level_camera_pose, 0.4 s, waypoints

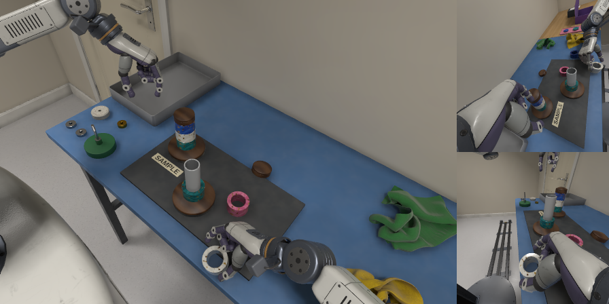R 6 627 253, -56 82 -14, -37 -9 92, 48, tips 15 3 125, 15 90 126, 6 44 74, -10 40 66, -22 39 59. L -184 442 588, 3 97 -24, -99 0 -11, 30, tips 15 -16 124, 15 -78 125, 6 -44 74, -10 -40 66, -21 -39 59. Camera 675, 4 74 67, 100 -5 0
R502657313444582486463491592048t500500500i500500500m500500500r500500500l500500500 L454611397503597476401500489030t500500500i500500500m500500500r500500500l500500500

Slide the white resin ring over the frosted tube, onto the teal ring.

R502660314444582486463491592049m500500499 Li500499500
